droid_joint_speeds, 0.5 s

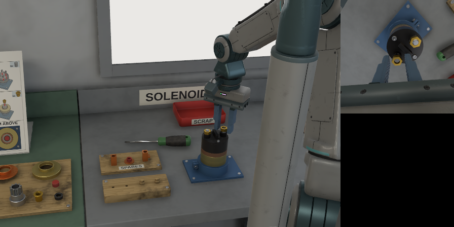R joints 20 20 40 112 -16 53 -118, 490 99 139, 0 0 -100, 56 83 0, 27. Torso joints 496. Base. Camera -545 326 730, 88 -7 -47, -6 -100 3

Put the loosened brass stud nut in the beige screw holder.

[-0.35, -0.07, -0.43, 0.00, 0.19, -0.03, 1.90, 0.75, 0.000, 0.000, 0.000, 0.000]
